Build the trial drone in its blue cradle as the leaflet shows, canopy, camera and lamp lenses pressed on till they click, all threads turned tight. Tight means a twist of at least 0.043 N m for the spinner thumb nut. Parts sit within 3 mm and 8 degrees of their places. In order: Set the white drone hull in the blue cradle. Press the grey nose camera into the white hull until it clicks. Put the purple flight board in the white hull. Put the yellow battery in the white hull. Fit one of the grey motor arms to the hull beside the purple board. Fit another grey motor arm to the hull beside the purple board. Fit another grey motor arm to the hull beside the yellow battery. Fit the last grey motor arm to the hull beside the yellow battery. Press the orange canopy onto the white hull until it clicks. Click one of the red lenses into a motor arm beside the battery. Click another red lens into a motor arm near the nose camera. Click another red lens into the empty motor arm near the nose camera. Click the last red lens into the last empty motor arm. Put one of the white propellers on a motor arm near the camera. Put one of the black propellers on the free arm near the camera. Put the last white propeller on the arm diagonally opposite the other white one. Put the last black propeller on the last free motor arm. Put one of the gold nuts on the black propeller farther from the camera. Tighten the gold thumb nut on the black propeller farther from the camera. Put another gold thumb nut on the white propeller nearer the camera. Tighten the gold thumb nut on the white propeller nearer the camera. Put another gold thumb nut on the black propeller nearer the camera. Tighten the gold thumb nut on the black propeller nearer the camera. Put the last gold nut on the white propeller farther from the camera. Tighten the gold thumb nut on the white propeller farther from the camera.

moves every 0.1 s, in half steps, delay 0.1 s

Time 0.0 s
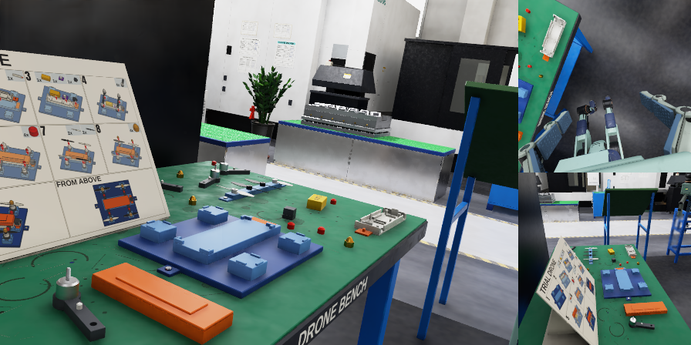C512 R634499437500600500599500516138e610411355

hold
R494500506500502500500
R485498517500506500460
R470512533500512500460
R454534547500518500460
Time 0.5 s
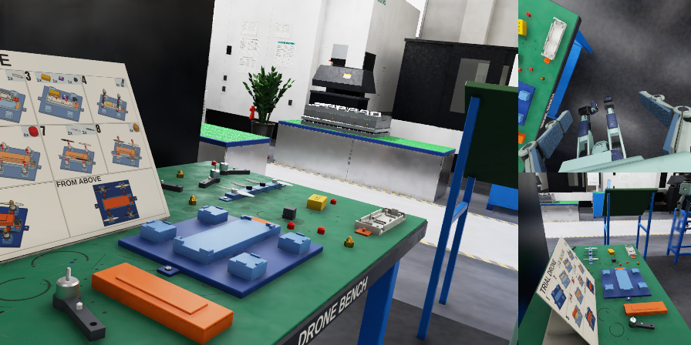C512 R630499441500600500599500511125e609412358

R443556561500522500460
R436566569500524500460
R432572571500526500500
R432574571502526501500
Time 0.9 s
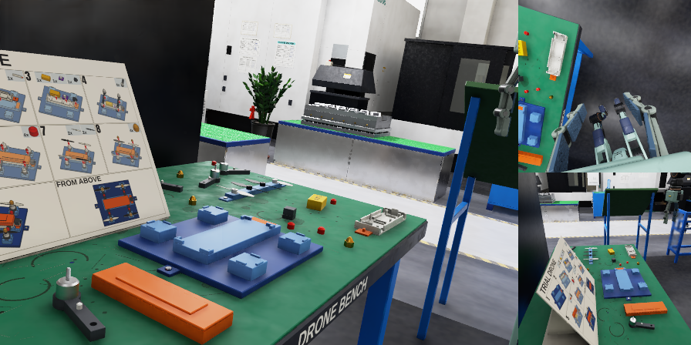C512 R617513455501600499600499493072e606418373

R431574573502526501500
R432572571502526501500
R432572571503526499500
R434572572503528499500
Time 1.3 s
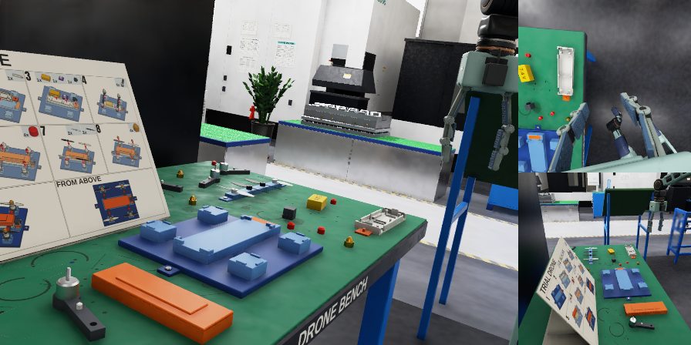C512 R602529471501600499596499473072e600430389

R433574574502528501500
R433574574502526501500
R436570569502524501500
R443566561504522500500
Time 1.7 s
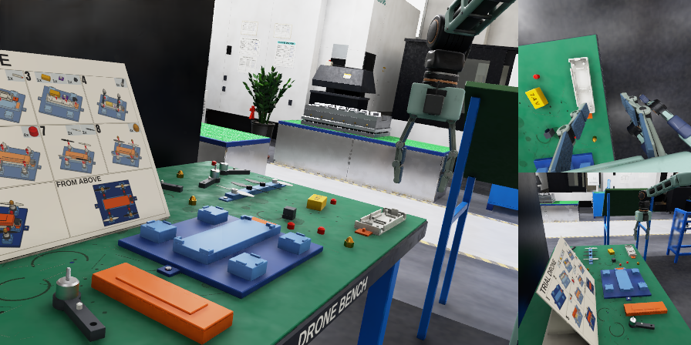C512 R587545487500600498589499454072e592449405

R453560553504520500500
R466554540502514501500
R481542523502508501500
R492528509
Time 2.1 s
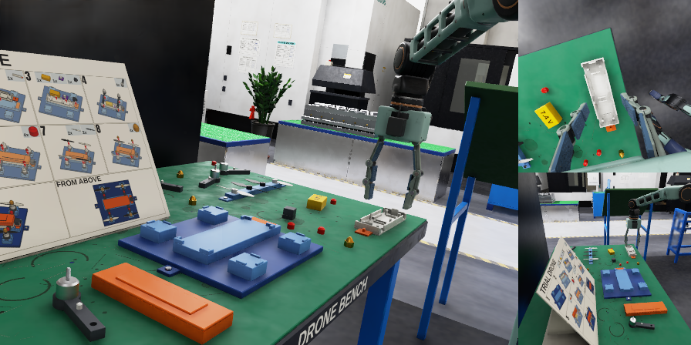C512 R579557496500600499583499444072e588464412

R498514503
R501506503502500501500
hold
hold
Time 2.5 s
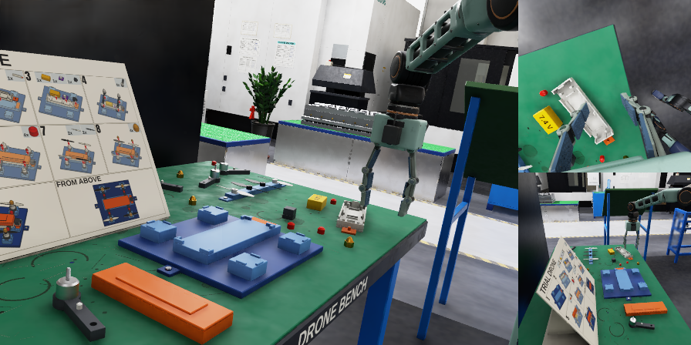C512 R579559496500600500583500444072e588465413

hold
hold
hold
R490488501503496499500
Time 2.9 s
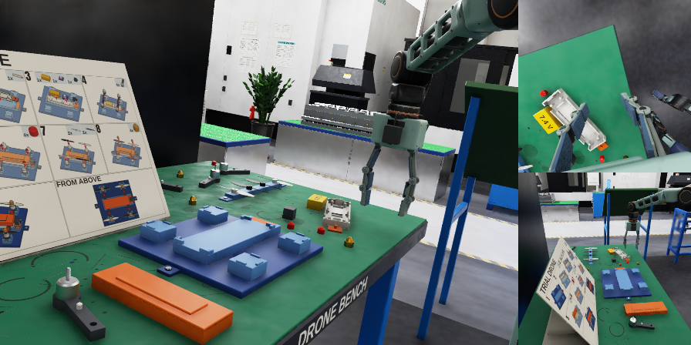C512 R579559496500600500583500444072e588465413

R476478501503488499500
R448478503507476497500
R430486506509466496500
R420492507510462495500
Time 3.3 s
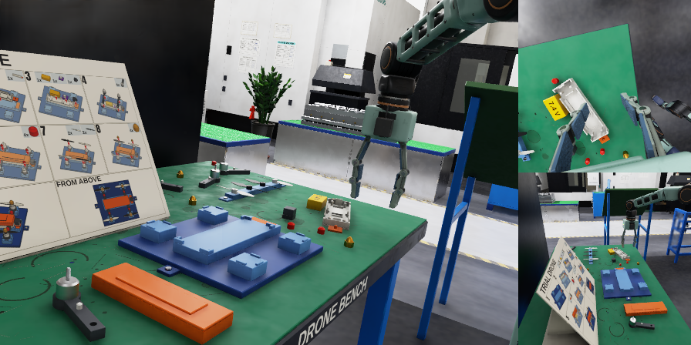C512 R569555497501600505591501459072e583463410

R426498508510464495500
R445510506508472498500
R463518503506482499500
R481520500503490499500
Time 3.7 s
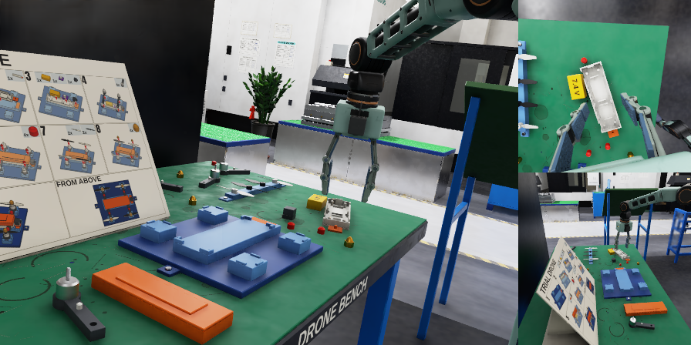C512 R556557498502599511598500479072e577464409

R493516500
R502508501
R502502501
hold
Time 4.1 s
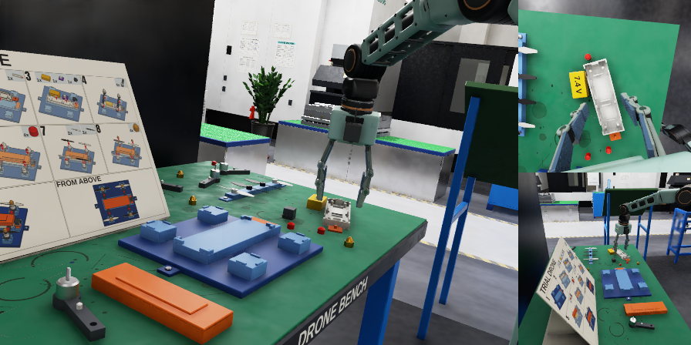C512 R555559498502599512598500481072e576465409

hold
R500500500
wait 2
R500512500
R501524503500502500500
R501530503
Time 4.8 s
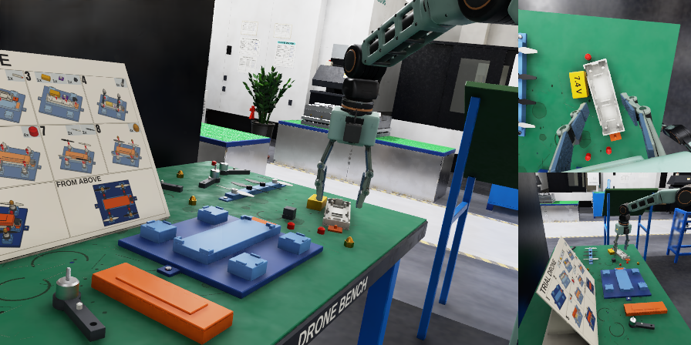C512 R555561498502599512598500481072e576466410

R502526501
R501518498
R500510500
hold
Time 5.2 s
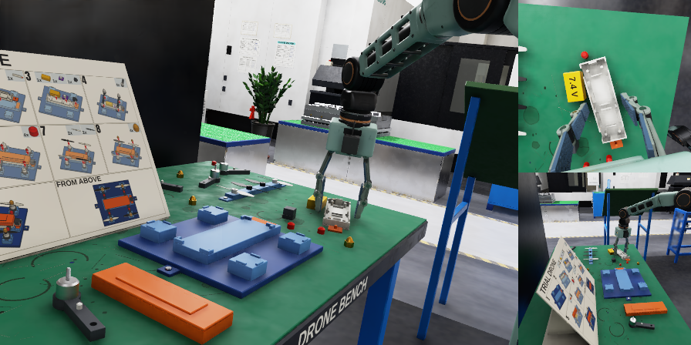C512 R556566499502599512598500480072e576468411

hold
R500500500500500500473
hold
hold
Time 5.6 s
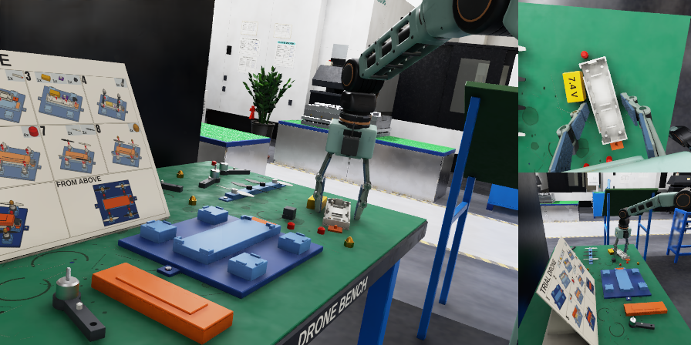C512 R555566499502599512598500480065e576468411

hold
hold
hold
hold
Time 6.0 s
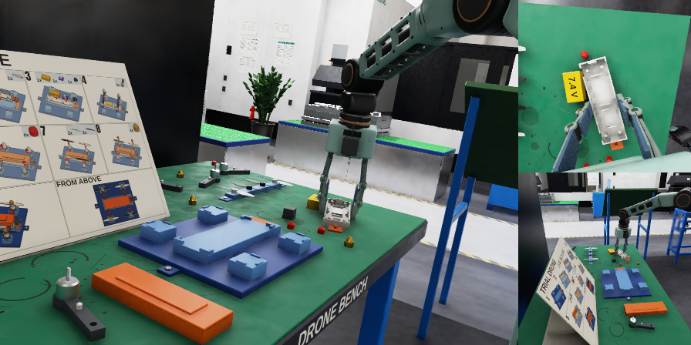C512 R555566499502599512598500480053e576468411

hold
R498476499500498500500
R499452497
R495434492498492499500
R490436486497484498500
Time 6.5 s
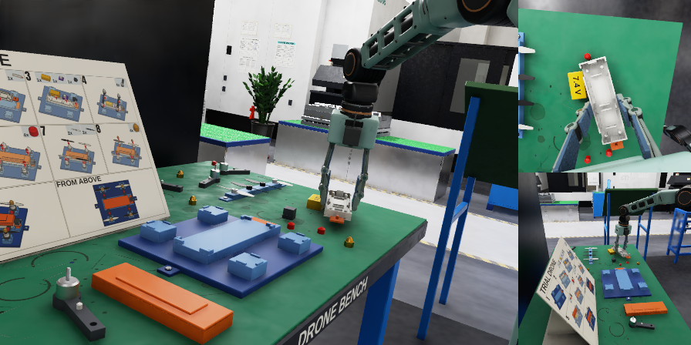C512 R555557498502599511599500483053e577464409

R481452481498474496500
R476472471498464496500
R467490458495452497500
R458496450495442497500
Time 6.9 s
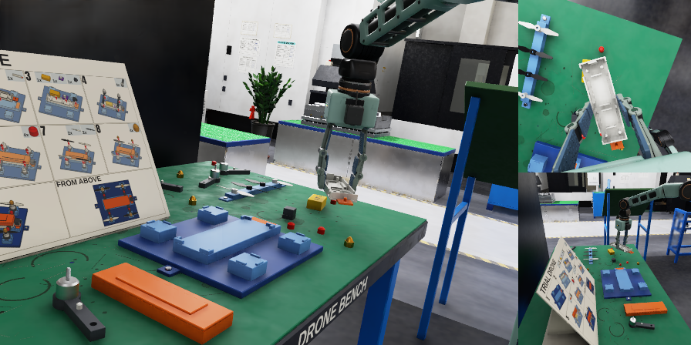C512 R550550492502600510599497511053e576457405

R454500445495436497500
R452500444492432497500
R454502445494432499500
R454502445494432499500
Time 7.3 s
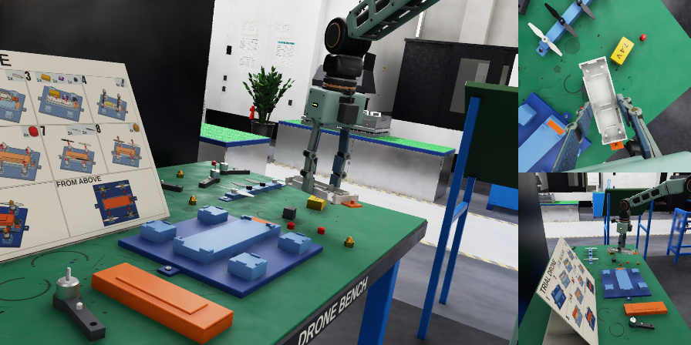C512 R539550480500600506581497559053e575451401

R455500444494434499500
R453500443494434501500
R453500443494432501500
R453500443494432501500
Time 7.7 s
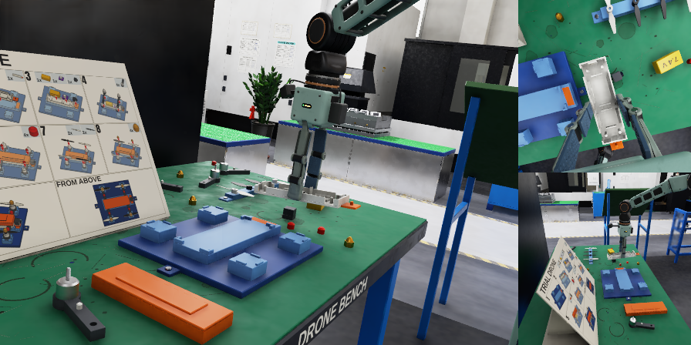C512 R529551467498600501541499591053e574447398

R454500445496434502500
R452500444495432504500
R455502444495434504500
R454502445497434505500
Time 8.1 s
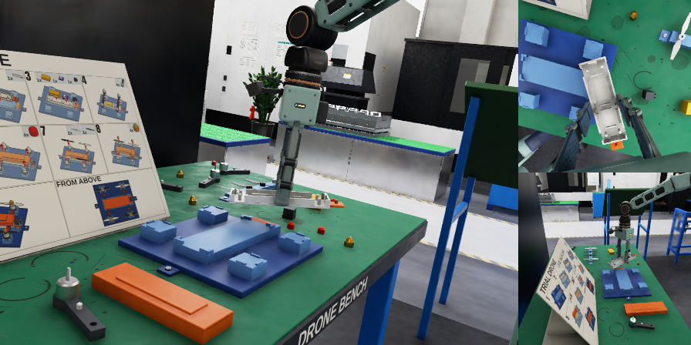C512 R518551455497600497490503599053e574446397

R452500444496432507500
R454500445497434508500
R457502445497436508500
R459500449499438506500
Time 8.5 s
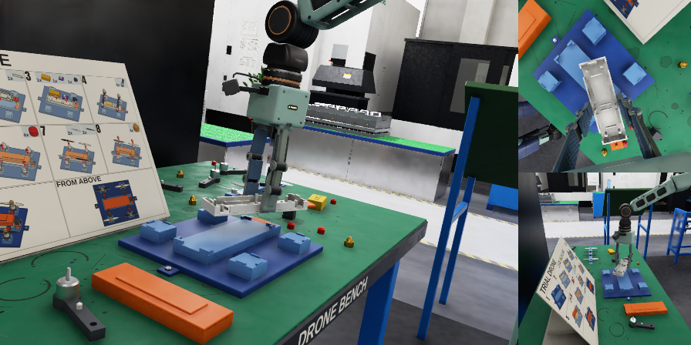C512 R508551442495600493442503581053e573445396

R464504456499448506500
R470508465499458506500
R480514476500470504500
R486520484498482503500
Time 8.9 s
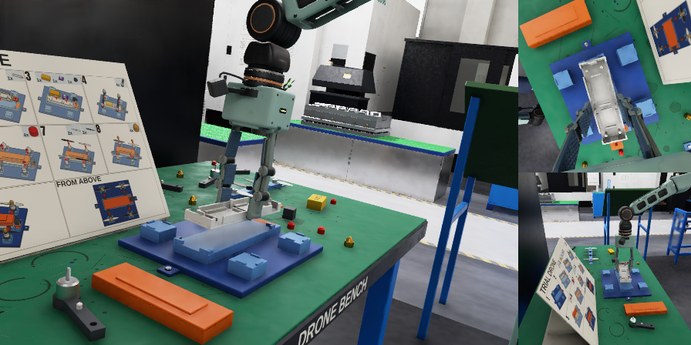C512 R501553435494599491418501557053e571447397

R494522491499492502500
R498520499
R500510500
R500502500500500500500
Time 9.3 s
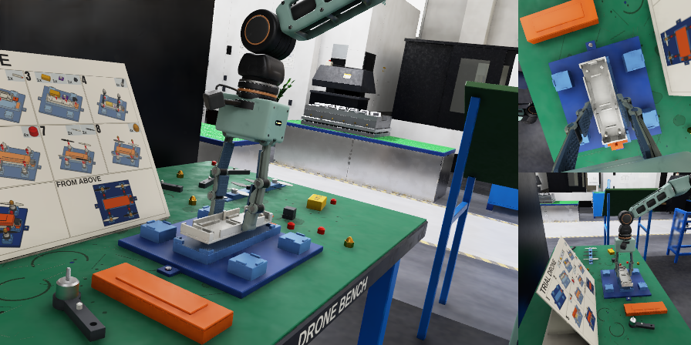C512 R500557433494599490416500554053e571449398

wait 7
R499502502
R500504504503500499500
R500506504
R500506500
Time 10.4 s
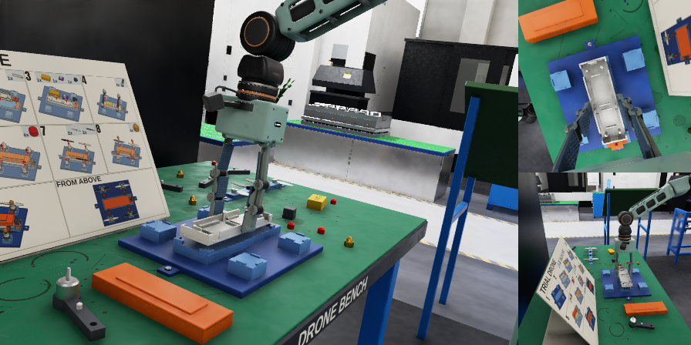C512 R500558434494599491416500554053e570449398

R500506500
R500506500
R500506500
R500506500
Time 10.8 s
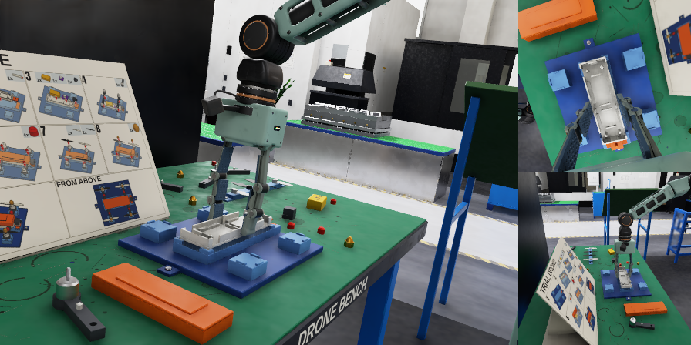C512 R500559434494599491416500554053e570450398

R500504500
R500502500
hold
hold
R500502500500500500513
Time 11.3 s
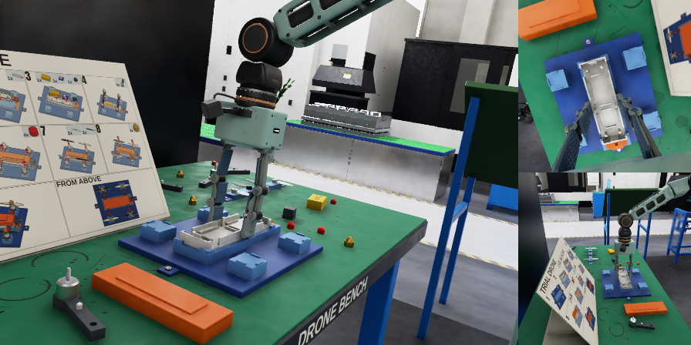C512 R500560434494599491416500554053e570450398

hold
R500500500
hold
R500490500
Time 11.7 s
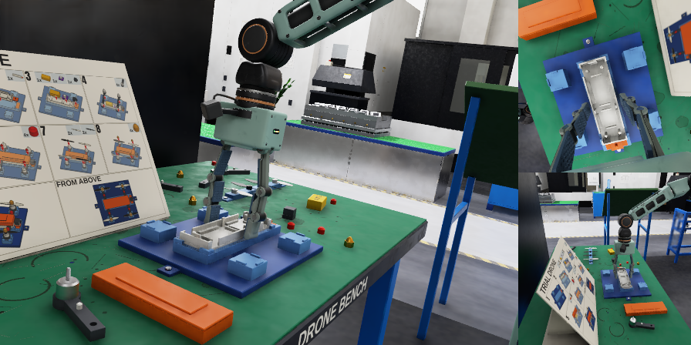C512 R500560434494599491416500554066e570450398

R500474500
R500460500
R500456500
R500462500
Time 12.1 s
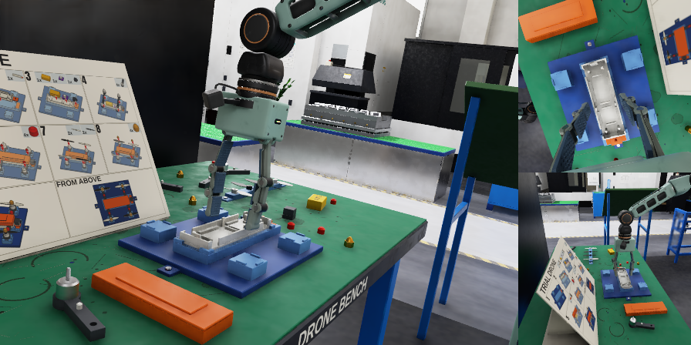C512 R500554434494599491416500554066e571447396

R500474500
R500486500
hold
hold
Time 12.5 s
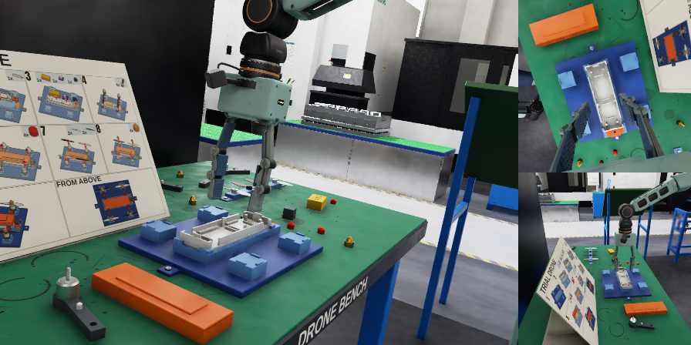C512 R500549434494599491416500554066e572445395

hold
R500500500
B502498501
B503496502
B505494503
